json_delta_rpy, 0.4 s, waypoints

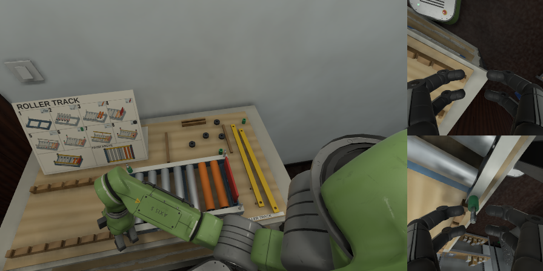R 346 139 961, -7 29 -96, -98 -22 0, 32, tips 19 -24 130, 18 24 130, -18 24 131, -18 -24 130. L 382 504 1029, 0 0 -100, -23 97 0, 32, tips 19 24 131, 18 -23 131, -18 -24 131, -18 24 130. Base. Head -26 52. Camera 100 -31 1644, 55 -27 -79, -44 -90 0

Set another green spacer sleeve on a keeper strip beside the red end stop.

{"right": {"position": {"x": 35.6, "y": -37.8, "z": 41.6}, "rotation": {"roll": -1.6, "pitch": -0.4, "yaw": -10.6}, "thumb": {"thumb_x": 0.0, "thumb_y": 0.1, "thumb_z": 0.0}, "index": {"index_x": 0.0, "index_y": 0.1, "index_z": -0.1}, "middle": {"middle_x": 0.0, "middle_y": -0.1, "middle_z": 0.1}, "ring": {"ring_x": 0.0, "ring_y": -0.1, "ring_z": -0.1}}, "left": {"position": {"x": 0.0, "y": -0.5, "z": 0.3}, "rotation": {"roll": -0.1, "pitch": 0.0, "yaw": 0.1}, "grip": 0.26, "thumb": {"thumb_x": 0.0, "thumb_y": -0.1, "thumb_z": 0.0}, "index": {"index_x": 0.0, "index_y": -0.2, "index_z": 0.1}, "middle": {"middle_x": 0.0, "middle_y": 0.3, "middle_z": 0.2}, "ring": {"ring_x": 0.0, "ring_y": 0.0, "ring_z": 0.3}}, "base": {"forward": -0.4, "left": 0.0, "turn_left": 0.0}, "head": {"pan": 0.2, "tilt": 0.0}}
